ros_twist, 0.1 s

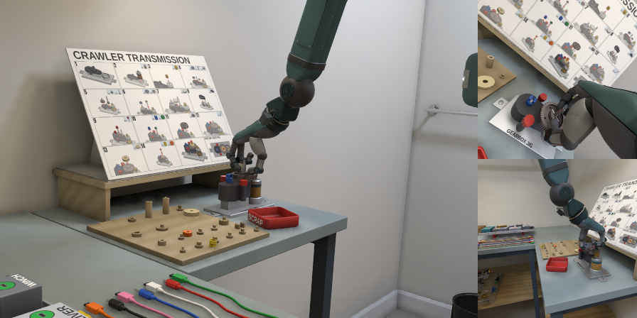R 615 -156 82, 4 3 -100, 94 -35 3, 12, tips 17 28 107, 18 66 108, 7 44 74. Base. Camera 125 1036 336, 39 -91 -17, -92 -40 5

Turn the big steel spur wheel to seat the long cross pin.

twist: {linear: {x: 0.000, y: 0.000, z: 0.000}, angular: {x: -0.18, y: 0.11, z: 0.32}}
gripper: {position: 0.012}
thumb: {thumb_x: 0.000, thumb_y: 0.000, thumb_z: 0.000}
index: {index_x: 0.000, index_y: 0.000, index_z: 0.000}
middle: {middle_x: 0.000, middle_y: 0.000, middle_z: 0.000}
cmd_vel: {linear: {x: 0.000, y: 0.000}, angular: {z: 0.00}}
